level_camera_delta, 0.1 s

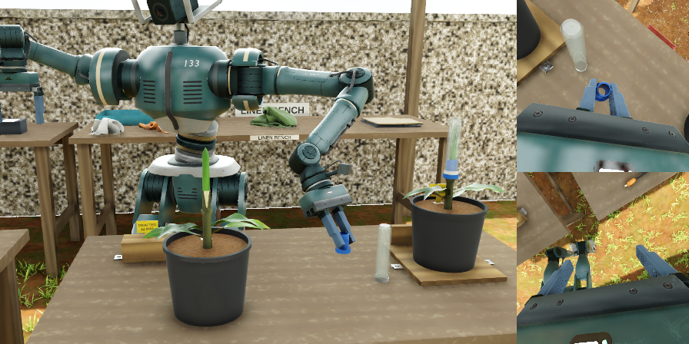R -631 178 1359, 0 100 0, -99 0 16, 110. L 189 406 1071, 39 77 -51, -80 1 -60, 22. Base. Camera 493, 0 23 97, 100 0 0

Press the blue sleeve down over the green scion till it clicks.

R500500500 L468458485500506500495 B500500500
